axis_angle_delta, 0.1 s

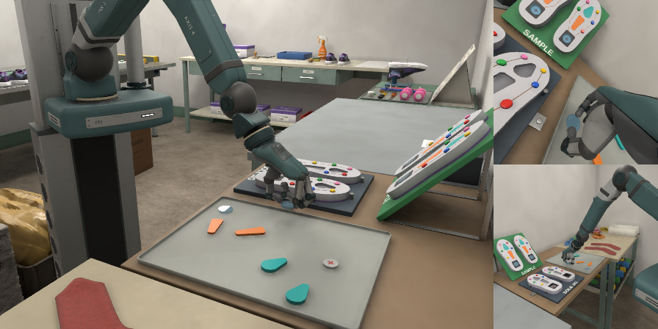R 631 178 26, 0 0 -100, 96 27 0, 14, tips 18 26 107, 17 66 108, 7 43 68. Camera 1171 -352 388, -74 58 -34, 62 79 0

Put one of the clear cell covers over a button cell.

position: -2.9 3.0 1.9; rotation: 0.00 0.00 1.00 3.5; gripper: 1.0; thumb: -0.1 0.1 -0.1; index: 0.0 -0.4 -0.1; middle: 0.0 0.0 0.0
